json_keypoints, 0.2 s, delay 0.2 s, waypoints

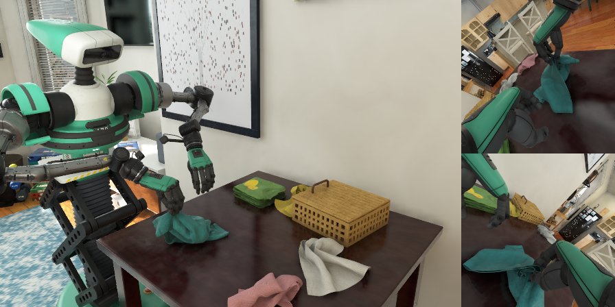R 473 17 850, 22 14 -96, 79 56 26, 2, tips 16 35 125, 22 52 126, 6 53 126, -12 47 122, -28 49 110. L 401 179 841, 8 -5 -100, -88 47 -9, 39, tips 15 -20 124, 21 -74 125, 4 -74 125, -12 -75 122, -28 -77 109. Camera 1264 -603 1352, -63 71 -32, 75 66 -3
{"right": {"points": [446.2, -0.1, 966.1, 464.2, 10.3, 847.4, 481.9, 22.8, 853.3], "thumb": [15.9, 35.2, 125.3], "index": [21.6, 52.4, 126.1], "middle": [5.9, 53.0, 126.2], "ring": [-12.5, 47.1, 122.0], "little": [-27.6, 48.8, 109.6]}, "left": {"points": [391.8, 184.7, 960.4, 375.4, 192.6, 838.3, 427.1, 165.3, 843.7], "thumb": [15.1, -20.2, 124.0], "index": [20.9, -73.5, 125.2], "middle": [4.1, -74.3, 125.0], "ring": [-12.4, -75.2, 121.7], "little": [-27.6, -77.0, 109.0]}}

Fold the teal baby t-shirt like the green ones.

{"right": {"points": [445.3, -1.1, 965.8, 465.2, 11.0, 847.6, 480.9, 22.1, 853.1], "thumb": [20.5, 77.6, 102.6], "index": [18.5, 28.4, 114.0], "middle": [5.0, 39.8, 119.1], "ring": [-12.5, 47.0, 122.0], "little": [-27.6, 48.8, 109.5]}, "left": {"points": [385.5, 158.2, 937.0, 368.6, 166.3, 814.8, 421.2, 138.5, 820.3], "thumb": [14.7, -19.2, 123.7], "index": [20.9, -74.1, 125.1], "middle": [4.1, -74.8, 124.4], "little": [-27.5, -77.1, 109.0]}}
